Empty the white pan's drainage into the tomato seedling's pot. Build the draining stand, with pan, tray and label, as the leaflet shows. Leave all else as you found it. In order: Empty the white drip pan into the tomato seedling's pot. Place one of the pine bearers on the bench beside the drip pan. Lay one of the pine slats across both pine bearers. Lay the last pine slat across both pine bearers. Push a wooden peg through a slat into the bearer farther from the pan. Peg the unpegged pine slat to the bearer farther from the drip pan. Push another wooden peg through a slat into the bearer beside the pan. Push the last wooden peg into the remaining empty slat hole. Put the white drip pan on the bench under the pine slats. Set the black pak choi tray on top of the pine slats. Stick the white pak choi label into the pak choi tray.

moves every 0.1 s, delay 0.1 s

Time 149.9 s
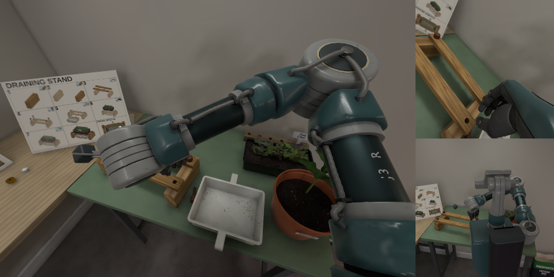C543 R472591316503600507508493599008t515535625i521558625m504558625r488559622l473561609e545529313 E497543

R499478499e500479500
R499478499e500479500
R500479499e500479500
R499482499e500480501
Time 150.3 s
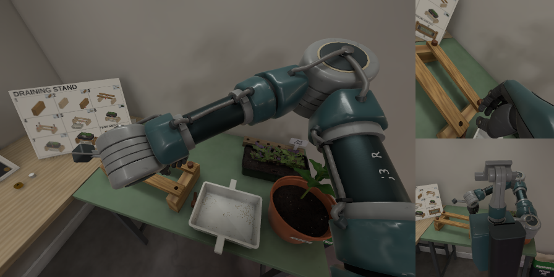C543 R472591316503600507508493599008t515535625i521558625m504558625r488559622l473561609e545529313 E497543

R499487499e499484502
hold
hold
hold
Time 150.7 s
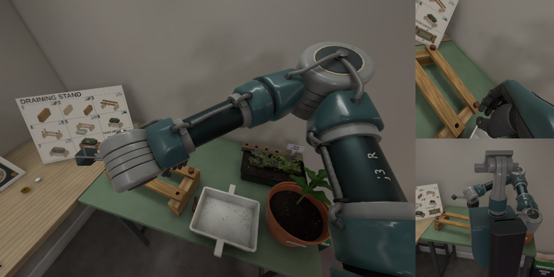C543 R472593316503600507508493599008t515535625i521558625m504558625r488559622l473561609e545530314 E497543

hold
hold
R507499503502499499500
R517500508
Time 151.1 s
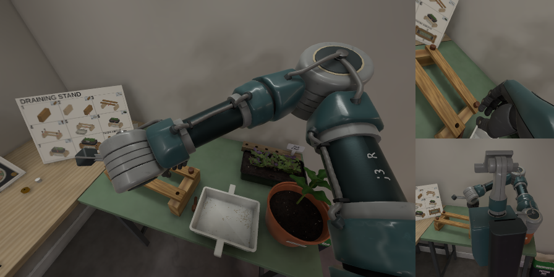C543 R472593316503600507508493599008t515535625i521558625m504558625r488559622l473561609e545530314 E497543

R530501515504498500500
R540502520505498500500
R547503523506498500500
R547503524506498500500e558506482
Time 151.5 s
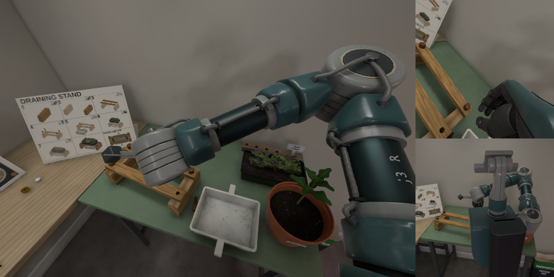C543 R483593322503599512506487599008t515535625i521558625m504558625r488559622l473561609e558531312 E497543

R547503524506498500500e558507477
R546502524506498500500e556510474
R547502524506498500500e555513470
R547503524506497500500e552515466
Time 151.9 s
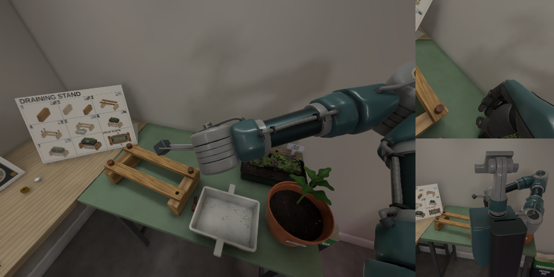C543 R502594333502598520503480598008t515535625i521558625m504558625r488559622l473561609e581534303 E497543

R547503524506497500500e550516462
R548503524505498500500
R548502525506498500500
R547503525506498500500
